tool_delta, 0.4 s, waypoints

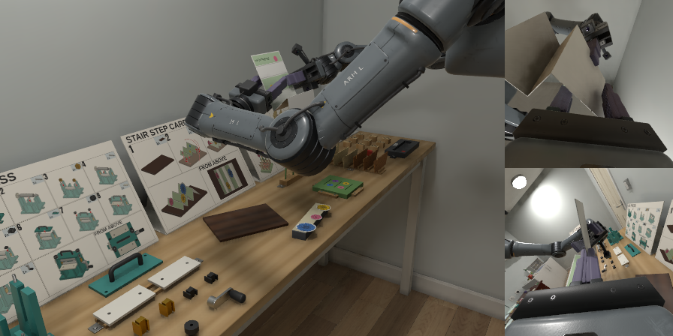R 92 197 1197, -60 0 -80, -72 44 54, 0. L 47 185 1134, 61 -37 70, -79 -17 59, 52. Base. Camera 1396, -1 35 94, 100 3 0

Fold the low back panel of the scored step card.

R500500501500500552501 L500500503500500500500 B500500500
